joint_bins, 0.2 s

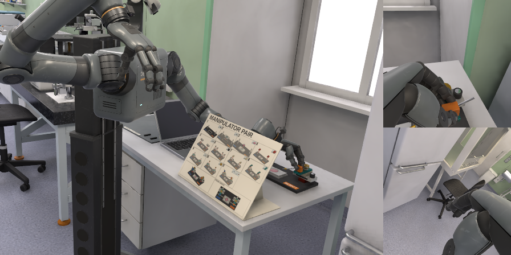R joints 110 141 -76 112 -74 89 -172, 338 -449 531, 0 0 -100, 98 -19 0, 96, tips 17 -13 122, 29 106 123, 6 107 125, -18 107 121. L joints 14 38 -28 91 -4 -60 118, 663 323 96, 54 -27 -80, -44 -90 1, 11, tips 16 -32 123, 25 -59 125, 6 -60 125, -14 -43 56. Torso joints 679. Base. Camera 799 -1233 715, -36 88 -31, 92 40 7

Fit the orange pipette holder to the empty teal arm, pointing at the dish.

128 128 128 128 128 128 128 255 128 128 128 128 128 128 128 128 128 128 128 128 128 129 129 130 129 127 127 0 128 128 128 128 128 128 128 128 128 128 128 128 128 128 128 128
